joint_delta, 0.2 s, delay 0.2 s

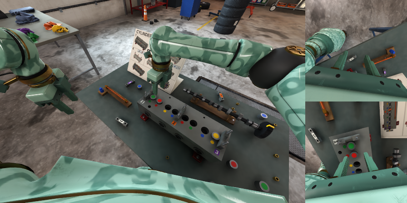R joints 97 5 -91 81 125 -108 51, 472 33 176, 1 0 -100, 86 -51 0, 46. L joints 121 87 -105 139 137 -117 20, 303 346 216, 0 -1 -100, 94 34 0, 51. Torso joints 353. Base. Camera 133 13 530, 59 9 -80, 15 -99 0

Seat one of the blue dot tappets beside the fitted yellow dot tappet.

R488667501624491501457510 L500500500500501499501500 B500500500
